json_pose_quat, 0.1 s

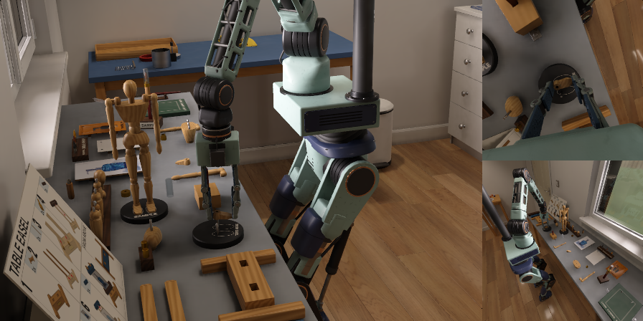R 346 345 62, -1 -1 -100, -98 20 0, 45. Base. Camera 561 1679 723, -18 -91 -37, -98 21 -5
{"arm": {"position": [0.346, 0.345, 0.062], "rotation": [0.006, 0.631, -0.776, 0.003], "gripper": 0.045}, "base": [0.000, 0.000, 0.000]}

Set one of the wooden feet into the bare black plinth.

{"arm": {"position": [0.346, 0.345, 0.057], "gripper": 0.035}}
